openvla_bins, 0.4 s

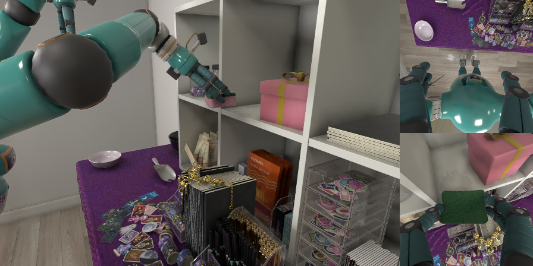R 45 -106 657, 74 58 35, 21 29 -93, 74, tips 0 -50 145, 12 40 147, -12 42 147. L -356 -247 703, 1 95 31, 49 26 -83, 126, tips 0 75 145, 12 -74 147, -12 -74 147. Camera 1258, -1 -95 -31

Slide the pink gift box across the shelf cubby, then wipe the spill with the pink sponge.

114 132 133 128 124 129 120 128 128 128 128 128 128 128 128 128 128 128 128 128 128 128 255 128 128 128 128 128 128 128 128 128
